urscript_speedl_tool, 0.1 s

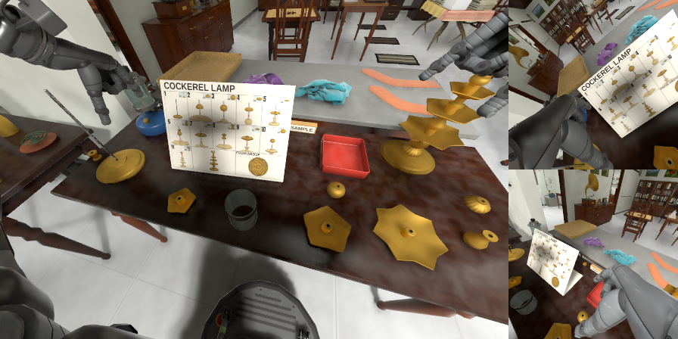R 281 126 240, -50 87 -6, -11 0 99, 60, tips 15 -5 125, 15 97 126, 6 44 74, -10 40 66, -22 39 60. L -312 202 364, 0 100 0, -21 0 -98, 72, tips 15 12 123, 15 -106 124, 6 -44 74, -10 -40 66, -21 -39 60. Base. Camera 495, -3 78 62, 100 4 0

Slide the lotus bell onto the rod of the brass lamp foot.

speedl(in_tool([-0.219, -0.026, 0.033, -0.10, 0.00, 0.16]), a=5) # right
rq_move(128) # right
set_thumb([0.001, 0.025, 0.009]) # right
set_index([0.000, -0.010, 0.004]) # right
set_middle([0.000, 0.000, 0.000]) # right
set_ring([0.000, 0.000, 0.000]) # right
set_little([0.000, 0.000, 0.000]) # right
speedl(in_tool([0.000, 0.000, 0.000, 0.00, 0.00, 0.00]), a=5) # left
rq_move(65) # left
set_thumb([0.000, 0.000, 0.000]) # left
set_index([0.000, 0.000, 0.000]) # left
set_middle([0.000, 0.000, 0.000]) # left
set_ring([0.000, 0.000, 0.000]) # left
set_little([0.000, 0.000, 0.000]) # left
set_base([0.000, 0.000, 0.00])
